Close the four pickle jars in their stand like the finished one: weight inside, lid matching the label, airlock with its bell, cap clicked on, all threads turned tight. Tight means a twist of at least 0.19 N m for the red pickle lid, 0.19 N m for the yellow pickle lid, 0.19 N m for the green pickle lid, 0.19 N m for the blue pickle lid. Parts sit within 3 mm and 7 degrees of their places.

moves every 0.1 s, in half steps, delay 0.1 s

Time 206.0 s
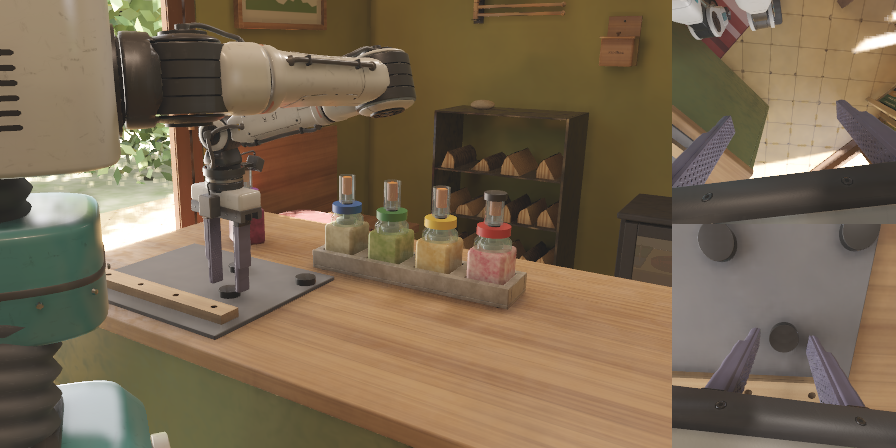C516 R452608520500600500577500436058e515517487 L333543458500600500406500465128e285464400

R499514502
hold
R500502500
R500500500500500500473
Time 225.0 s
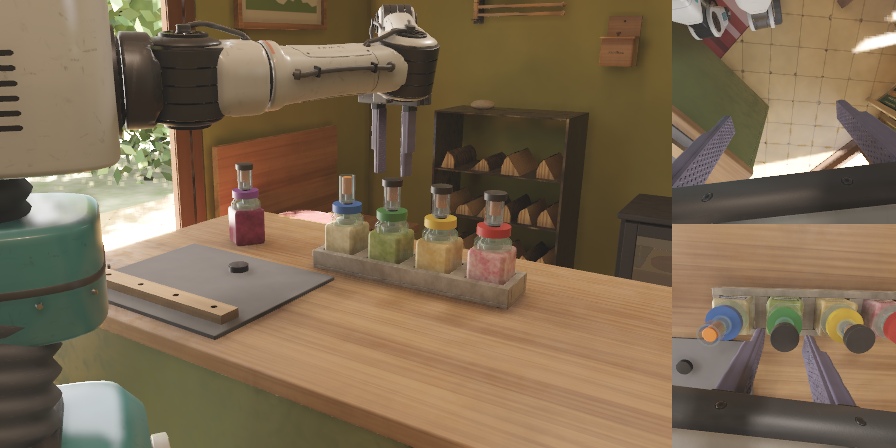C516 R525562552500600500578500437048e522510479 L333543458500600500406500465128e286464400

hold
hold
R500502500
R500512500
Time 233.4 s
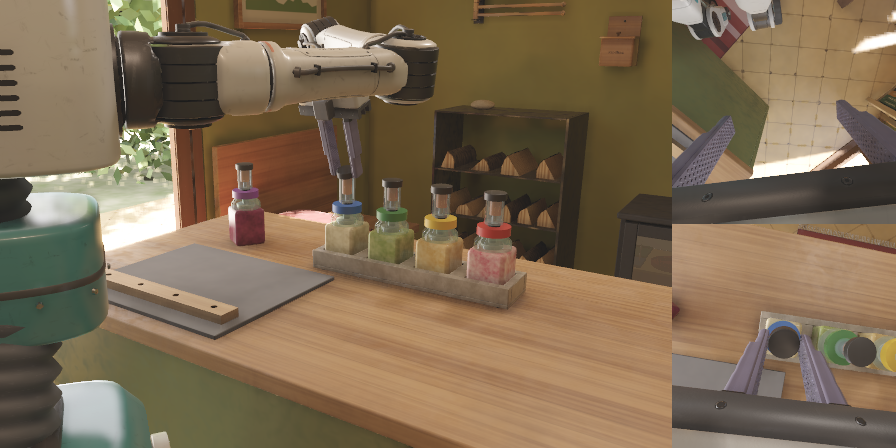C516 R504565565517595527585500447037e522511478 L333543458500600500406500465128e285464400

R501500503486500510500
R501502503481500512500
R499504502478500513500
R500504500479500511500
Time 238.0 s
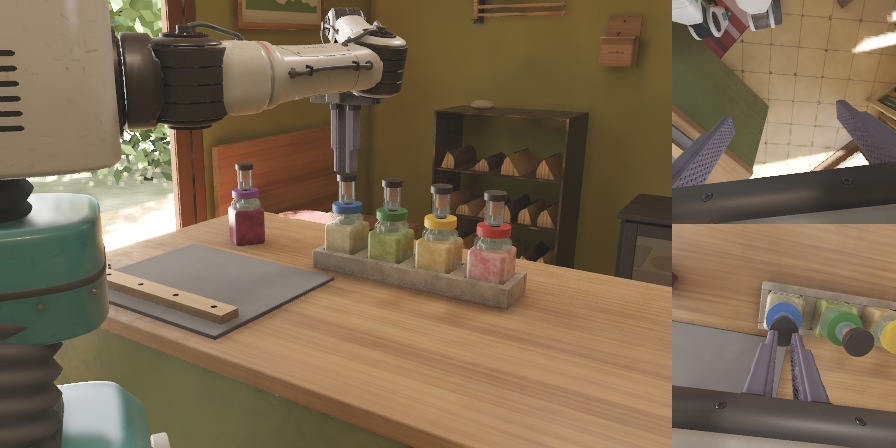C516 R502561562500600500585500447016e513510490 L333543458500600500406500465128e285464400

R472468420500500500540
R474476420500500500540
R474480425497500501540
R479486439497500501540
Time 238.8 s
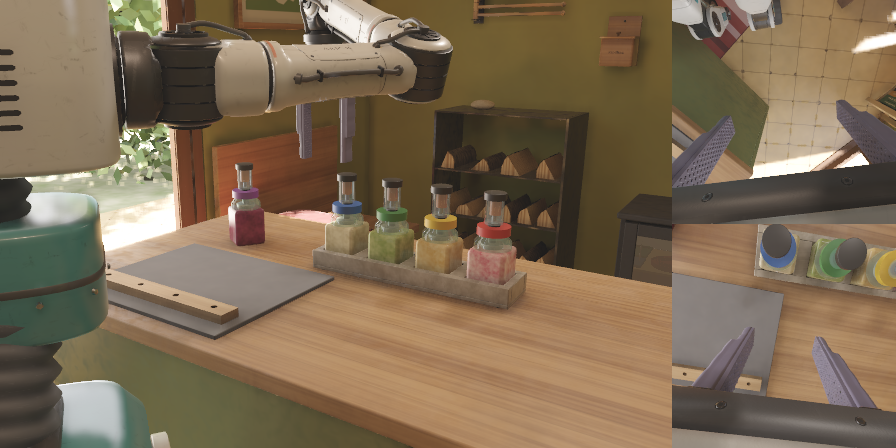C516 R494553537500600500585500447084e526510473 L333543458500600500406500465128e286464400

R500500500500500500533
hold
hold
hold
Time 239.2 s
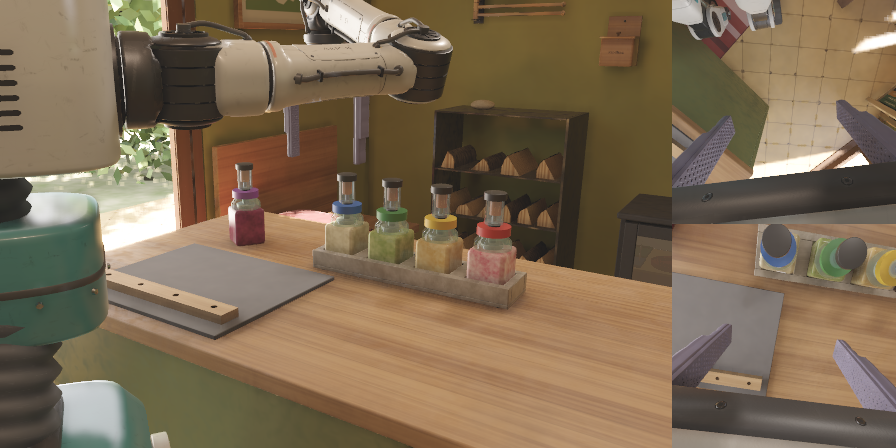C516 R494553537500600500585500447128e526510473 L333543458500600500406500465128e286464400

hold
hold
hold
hold
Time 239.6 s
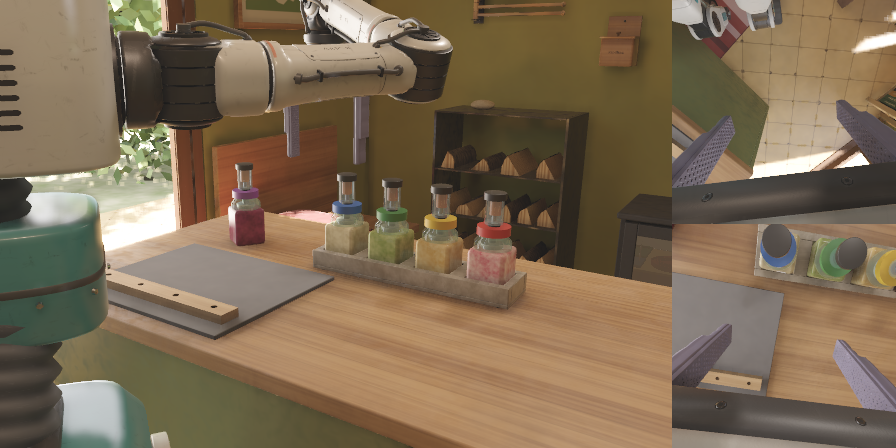C516 R494553537500600500585500447128e526510473 L333543458500600500406500465128e286464400

hold
hold
hold
hold
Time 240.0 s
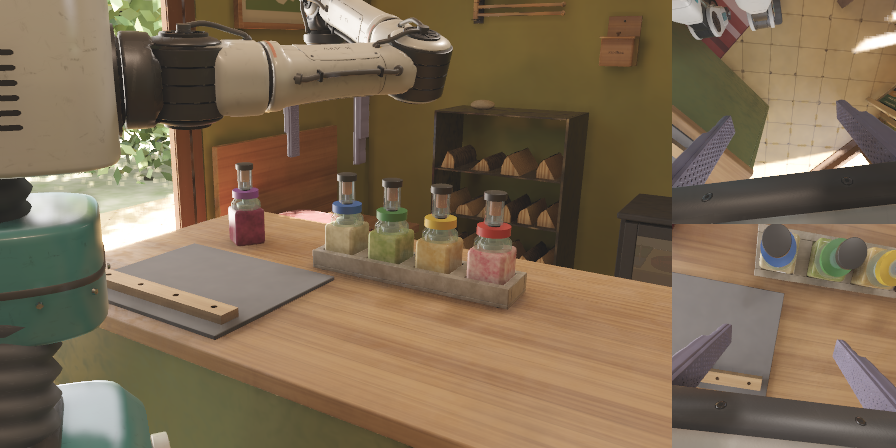C516 R494553537500600500585500447128e526510473 L333543458500600500406500465128e285464400

done
